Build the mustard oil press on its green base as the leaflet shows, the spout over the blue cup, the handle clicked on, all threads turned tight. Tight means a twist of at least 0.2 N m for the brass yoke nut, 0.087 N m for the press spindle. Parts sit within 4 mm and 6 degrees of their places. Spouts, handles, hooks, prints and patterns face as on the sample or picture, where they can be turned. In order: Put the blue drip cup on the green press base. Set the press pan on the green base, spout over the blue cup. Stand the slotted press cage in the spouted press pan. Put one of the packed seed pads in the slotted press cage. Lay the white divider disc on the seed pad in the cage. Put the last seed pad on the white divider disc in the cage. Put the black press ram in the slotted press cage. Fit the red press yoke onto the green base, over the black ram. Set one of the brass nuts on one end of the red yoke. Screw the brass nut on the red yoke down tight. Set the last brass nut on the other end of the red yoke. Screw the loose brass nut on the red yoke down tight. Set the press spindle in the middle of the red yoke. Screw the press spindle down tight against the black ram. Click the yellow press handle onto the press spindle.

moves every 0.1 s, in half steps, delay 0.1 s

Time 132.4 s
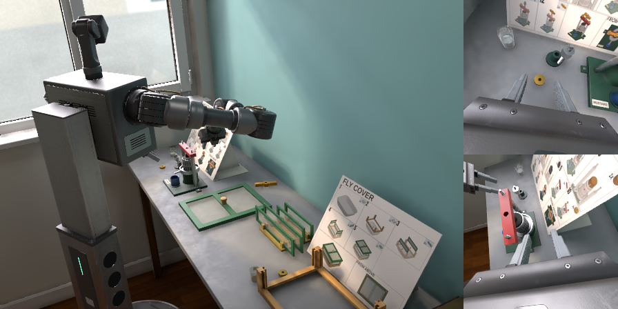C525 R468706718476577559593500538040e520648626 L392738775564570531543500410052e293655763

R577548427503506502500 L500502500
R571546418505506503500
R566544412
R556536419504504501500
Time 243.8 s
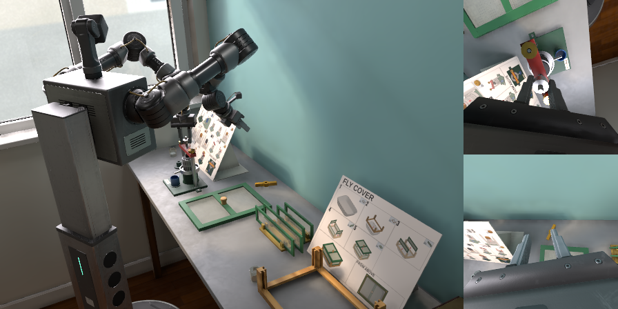C525 R505679706552574543563500423040e505583656 L437702731500600500404500528029e392591746

hold
hold
L502500501500486500512
L503500502500466500500e498502503
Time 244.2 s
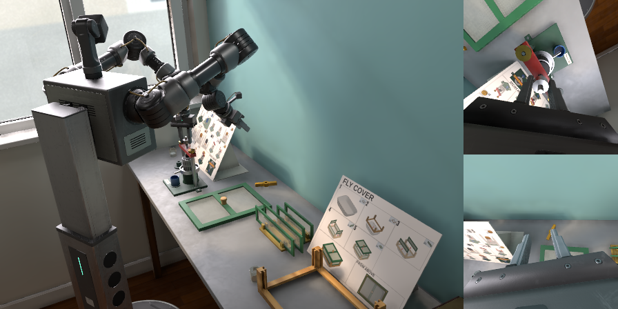C525 R505679706552574543563500423040e505583656 L437702731500600500405500532029e392591746

L502500504500432500500
L501500503500402500500
L499502502500386500500
L500500500500382500500
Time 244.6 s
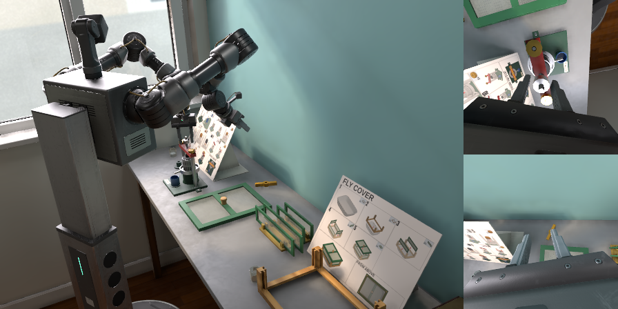C525 R505679705552574543563500423040e505583656 L438702731500600500402500482041e391594749

L498500499500380500500
L498500499500382500500
L498500499500382500500e494524513
L500500500500382500500
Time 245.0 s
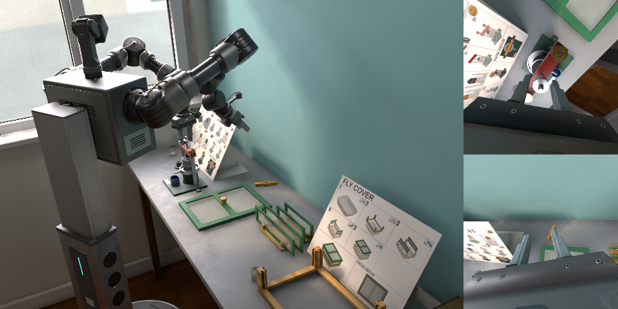C525 R505679705552574543563500423040e505583656 L437702731500600500446500416041e389600752

L500498500500380500500
L500500500500382500500
L500500500500382500500
L498500499500382500500e493522510
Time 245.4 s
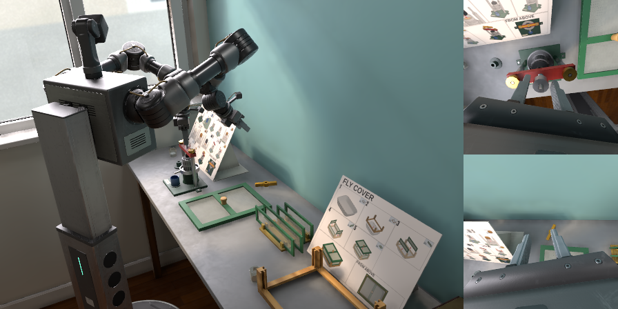C525 R505679706552574543563500423040e505583656 L437702731500600500526500403041e387606755

L500500500500382500500
L500500500500382500500e498510503
L500500500498380499500e500504500
L500500500500380500500e501494498
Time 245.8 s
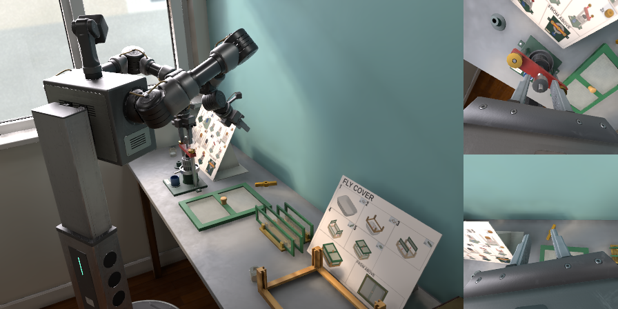C525 R505679706552574543563500423040e505583656 L438702731501600500588500453041e387608756

L498500499499382502500e500496500
L498500499499382502500e499502502
L500500500500382500500e500500500
L500500500500382500500
